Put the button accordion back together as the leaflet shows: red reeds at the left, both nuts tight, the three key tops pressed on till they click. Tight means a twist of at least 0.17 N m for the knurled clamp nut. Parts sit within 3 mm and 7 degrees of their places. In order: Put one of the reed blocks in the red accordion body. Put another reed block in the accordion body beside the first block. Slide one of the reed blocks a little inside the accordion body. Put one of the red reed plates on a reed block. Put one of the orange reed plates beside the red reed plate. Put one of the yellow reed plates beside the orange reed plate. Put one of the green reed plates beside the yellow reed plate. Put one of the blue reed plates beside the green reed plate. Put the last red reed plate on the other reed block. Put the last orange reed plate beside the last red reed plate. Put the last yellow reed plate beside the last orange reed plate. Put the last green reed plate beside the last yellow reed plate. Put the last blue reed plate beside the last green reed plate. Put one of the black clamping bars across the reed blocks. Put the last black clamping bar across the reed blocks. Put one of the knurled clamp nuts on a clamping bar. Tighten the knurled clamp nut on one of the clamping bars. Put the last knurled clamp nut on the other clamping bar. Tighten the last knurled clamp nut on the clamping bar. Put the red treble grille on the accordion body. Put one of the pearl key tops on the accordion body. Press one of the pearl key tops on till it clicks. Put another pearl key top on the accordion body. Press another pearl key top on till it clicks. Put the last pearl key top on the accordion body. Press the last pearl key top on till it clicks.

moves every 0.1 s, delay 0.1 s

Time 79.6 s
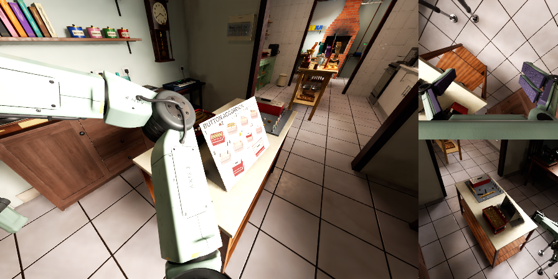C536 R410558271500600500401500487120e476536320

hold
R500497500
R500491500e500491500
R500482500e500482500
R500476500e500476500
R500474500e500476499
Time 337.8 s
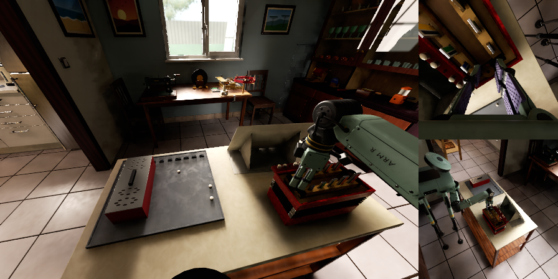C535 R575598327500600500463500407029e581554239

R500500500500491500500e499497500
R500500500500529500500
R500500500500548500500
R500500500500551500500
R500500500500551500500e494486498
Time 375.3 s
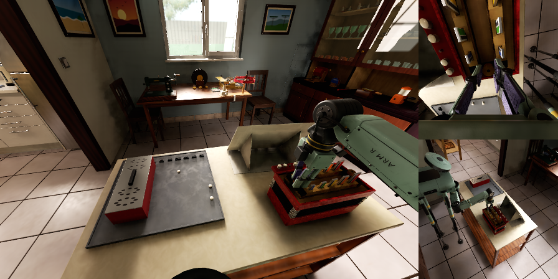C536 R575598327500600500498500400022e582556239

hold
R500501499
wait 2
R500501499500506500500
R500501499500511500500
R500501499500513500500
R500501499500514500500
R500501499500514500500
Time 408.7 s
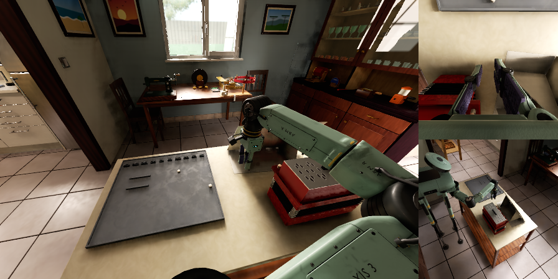C535 R534607354501600500481500598025e577555274

R443526494
R444526494
R450527494
R459527495
R474524497
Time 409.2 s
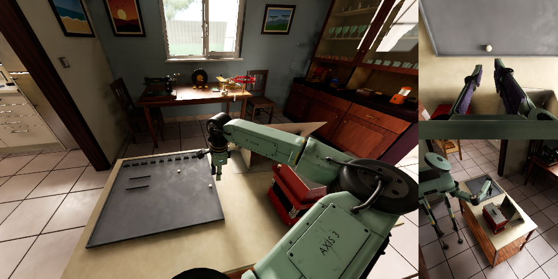C536 R505621351501600500481500598025e571558288

R487520499
R495512499
hold
R500500500
hold
hold
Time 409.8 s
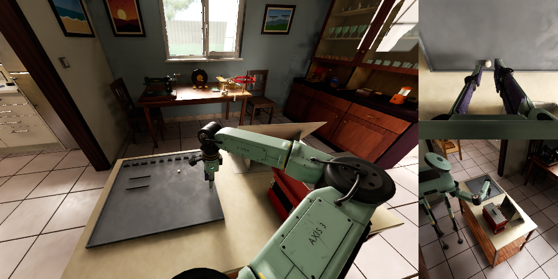C535 R500628351500600500481500598025e569561293

hold
R501508500
R501516500
R501518500
R500513500
R500508500
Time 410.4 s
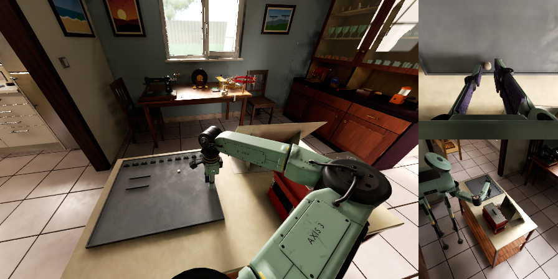C536 R500633351500600500481500598025e569563293

hold
R500500500
R500499500500500500483
hold
R500500500
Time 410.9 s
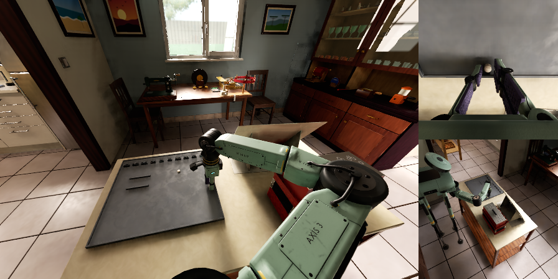C535 R500635351500600500481500598022e569564294

hold
hold
hold
hold
hold
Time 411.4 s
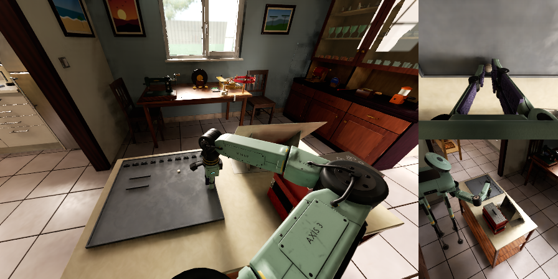C535 R500635351500600500481500598013e569564294

R501487500
R505472500500500500504
R519464501
R535462502
R548465503
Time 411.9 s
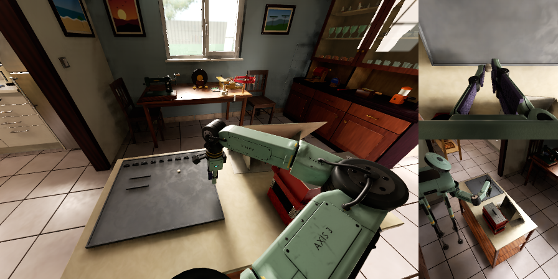C535 R505624351500600501481500598013e570560290

R554468503
R555471503
R556471504
R557471503
R558470503
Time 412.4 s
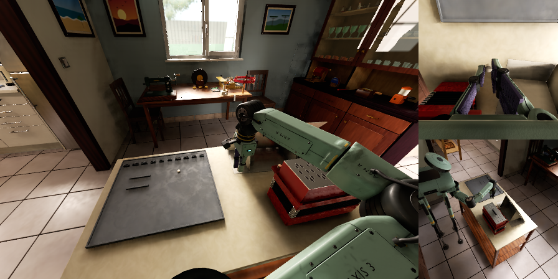C536 R534607353500600500481500598013e577556275

R557472503
R558474504
R558477504
R560479504
R561481504500501499500
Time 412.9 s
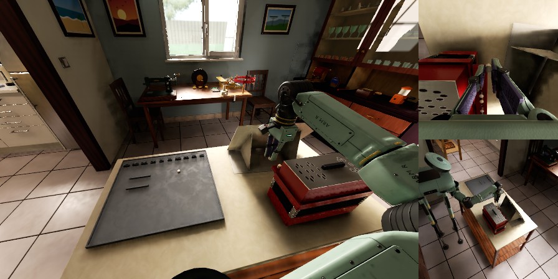C536 R565592354499600500481500598013e578553268

R560483503
R559485503
R555490504
R545505504
R533520503
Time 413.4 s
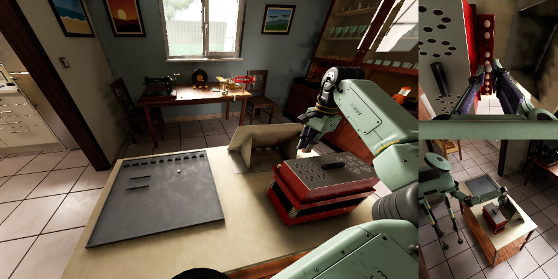C535 R596585356499600500482500598013e576552271

R518528502
R507527501
R502521501
R500516500
hold
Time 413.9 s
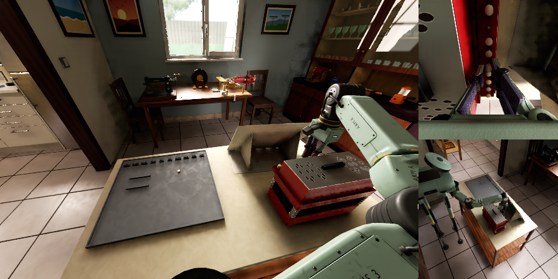C535 R602597356500600500482500598013e578558272

R500502500
R500500501
hold
hold
hold
